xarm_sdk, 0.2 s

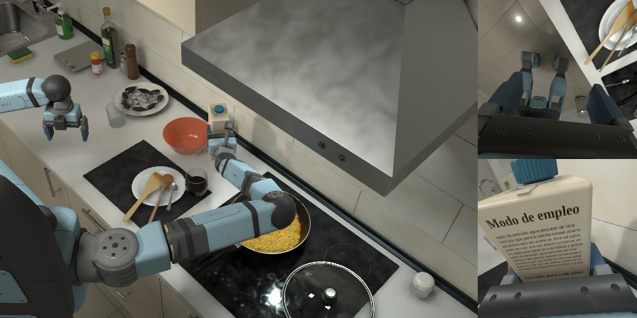R 715 -515 1101, 99 17 -1, 17 -99 0, 61. L 508 -59 1246, 0 0 -100, 0 -100 0, 94. Camera -665 -517 2329, 71 -4 -70, -1 -100 5
right.set_servo_cartesian([714.7, -515.0, 1101.1, -176.0, -89.7, 5.7])
right.set_gripper_position(549)
left.set_servo_cartesian([508.4, -58.6, 1246.1, -180.0, 0.0, 0.0])
left.set_gripper_position(850)

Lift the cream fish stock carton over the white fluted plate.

right.set_servo_cartesian([698.0, -479.4, 1133.0, -131.8, -89.8, -36.1])
right.set_gripper_position(460)
left.set_servo_cartesian([508.1, -58.3, 1246.2, -180.0, 0.0, 0.0])
